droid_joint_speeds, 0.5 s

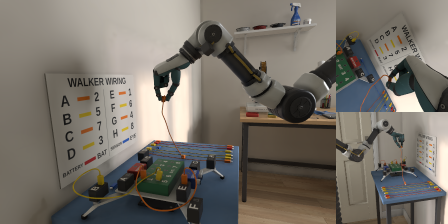R joints 45 9 92 -7 -90 -8, 616 -343 271, 11 -29 -95, 99 -4 13, 0, tips 15 35 124, 16 57 125, 7 45 63, -10 43 56, -22 41 51. Torso joints 370. Base. Camera 694 277 324, -14 -98 -16, -99 15 -4

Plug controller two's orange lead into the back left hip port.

[0.04, -0.18, -0.15, 0.04, 0.08, 0.66, 1.00, 0.000, 0.000, 0.000, 0.000, 0.000, 0.000, 0.000, 0.000, 0.000, 0.000, 0.000, 0.000, 0.000, 0.000, 0.000, 0.000, 0.000, 0.000, 0.000]
